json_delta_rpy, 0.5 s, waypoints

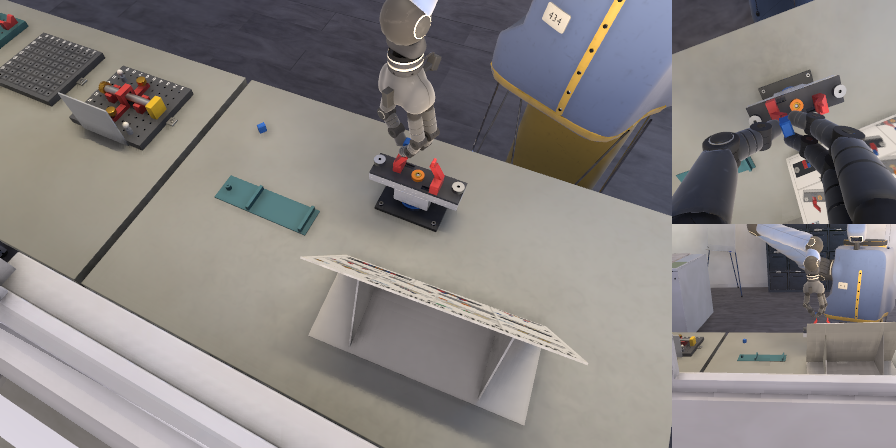R 624 -39 1044, -2 7 -100, -1 100 7, 4, tips 0 -13 176, 15 14 178, -15 11 178. Base. Camera 1089 376 1746, -29 -44 -85, -77 63 -6

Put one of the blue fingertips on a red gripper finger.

{"arm": {"position": {"x": -0.1, "y": -0.5, "z": -5.3}, "rotation": {"roll": -0.3, "pitch": -0.3, "yaw": -0.5}, "grip": 0.00, "thumb": {"thumb_x": 0.0, "thumb_y": 5.9, "thumb_z": -2.2}, "index": {"index_x": 0.0, "index_y": -8.9, "index_z": -3.1}, "middle": {"middle_x": 0.0, "middle_y": -0.7, "middle_z": -0.1}}, "base": {"forward": 0.1, "left": 0.0, "turn_left": 0.0}}
